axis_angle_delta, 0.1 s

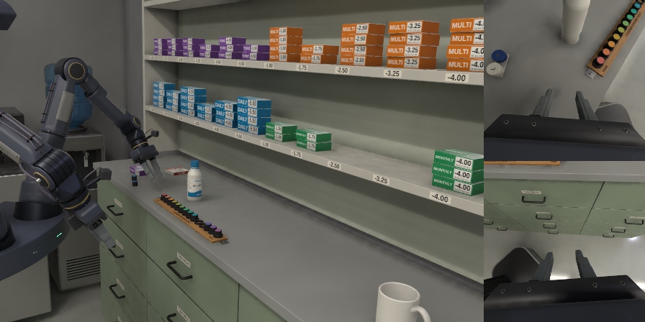R 488 -276 96, 32 38 -87, 76 -65 0, 42. L 386 435 67, 52 -18 -84, -31 -95 1, 42. Camera 941 -1275 548, -12 97 -23, 99 13 4

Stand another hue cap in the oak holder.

right position: 0.0 0.0 0.0; rotation: -0.09 -0.14 -0.99 0.1
left position: -4.1 4.1 -0.1; rotation: 0.12 0.22 0.97 4.6
